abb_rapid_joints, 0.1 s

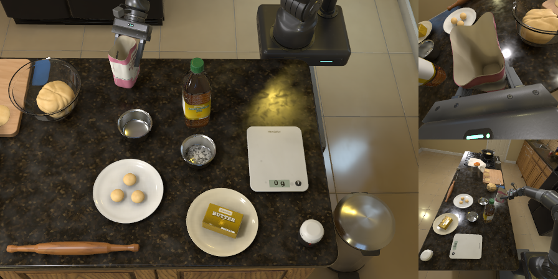R joints 46 29 -39 102 84 62 68, 356 -586 1032, 77 -22 -60, -28 -96 0, 61. Camera 1320 -388 2213, -50 4 -86, 2 100 3
MoveAbsJ [45.9,28.7,-39.2,102.0,83.7,61.8,68.5], vmax, fine, tool0;
g_MoveTo 60.6;

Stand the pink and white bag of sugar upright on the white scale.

MoveAbsJ [45.5,27.7,-39.3,103.1,83.8,61.5,68.0], vmax, fine, tool0;
g_MoveTo 56.0;
